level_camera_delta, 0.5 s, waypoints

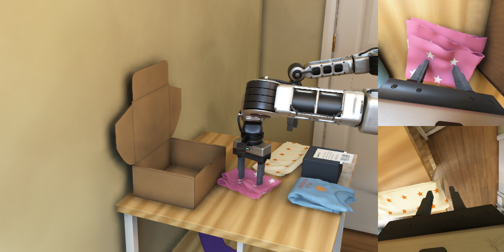R 392 587 1625, 0 100 0, 55 0 83, 40. L 191 636 1286, 0 100 0, -74 1 67, 58. Base. Camera 652, 0 34 94, 100 0 0

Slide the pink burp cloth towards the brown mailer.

R500500500501500501500 L500502482500500500500 B500500500
